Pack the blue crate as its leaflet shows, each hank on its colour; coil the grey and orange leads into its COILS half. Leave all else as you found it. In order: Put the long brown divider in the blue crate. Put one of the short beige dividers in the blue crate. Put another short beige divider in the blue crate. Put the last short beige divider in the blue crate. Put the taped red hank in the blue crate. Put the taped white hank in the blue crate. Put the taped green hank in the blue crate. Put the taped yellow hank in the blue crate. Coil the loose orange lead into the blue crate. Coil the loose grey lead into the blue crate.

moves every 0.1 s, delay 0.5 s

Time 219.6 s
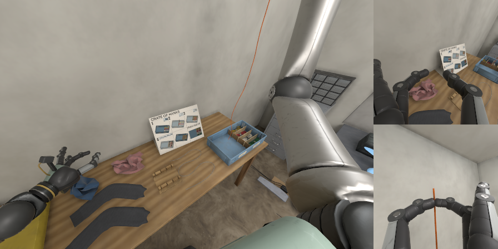C540 R579434413508455589600500491000t500490629i523588640m500504630r477586642e574545333 L401609326518521596598500481028t500524645i523397629m500478647r477398629e390627189

hold
hold
hold
hold
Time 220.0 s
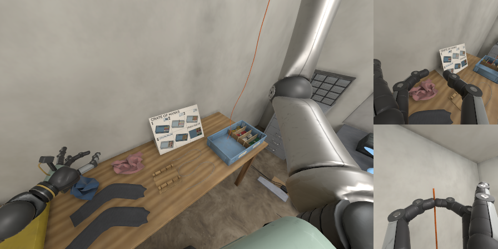C540 R579434413508455589600500491000t500490629i523588640m500504630r477586642e574545333 L401609326518521596598500481028t500524645i523397629m500478647r477398629e390627189

hold
hold
R498522500e508521501
R496545503500500499500
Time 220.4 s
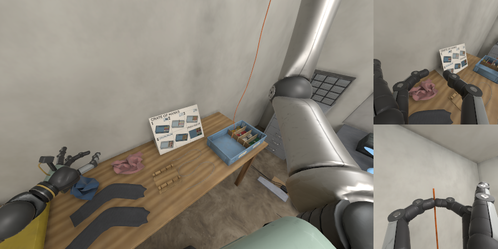C540 R579434413508455589600500491000t500490629i523588640m500504630r477586642e574545333 L401609326518521596598500481028t500524645i523397629m500478647r477398629e390627189

R500556511
R504553515
R510548512e512541493
R515540504e515535490
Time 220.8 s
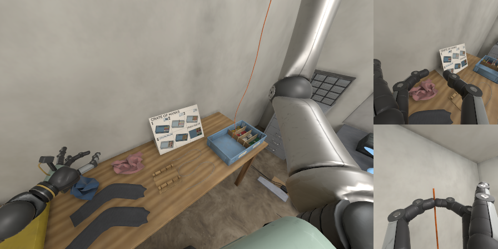C540 R579434413508455589600500491000t500490629i523588640m500504630r477586642e574545333 L401609326518521596598500481028t500524645i523397629m500478647r477398629e390627189

R517538494e515535488
R515537487e514536486
R509538483
R503538481
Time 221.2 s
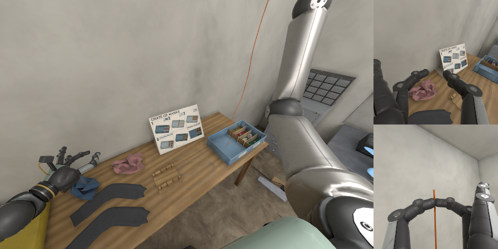C540 R578456418508455589600500491000t500490629i523588640m500504630r477586642e579565332 L400609326518521596598500481028t500524645i523397629m500478647r477398629e390627189

R496538480
R490538481
R486538485499500500500e500534481
R482538490e499531481
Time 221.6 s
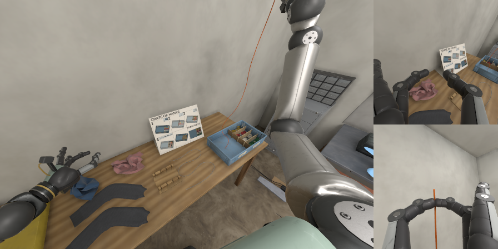C540 R585474417508455589600500491000t500490629i523588640m500504630r477586642e585581327 L401609326518521596598500481028t500524645i523397629m500478647r477398629e390627189

R480539495499500500500
R480538502499500500500
R483538509499500500500
R486539513499500500500
